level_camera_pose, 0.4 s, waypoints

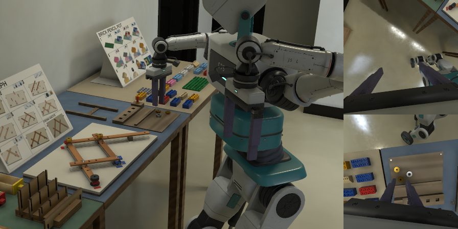R -28 883 2231, 0 100 0, -60 0 -80, 36. L 202 622 1288, 0 100 0, -35 0 94, 128. Base. Camera 942, 1 39 92, 100 -4 0
R493721808500600500440500420036 L550655572500600500465500594128 B500500500

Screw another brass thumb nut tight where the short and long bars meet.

R493730808500600500440500420036
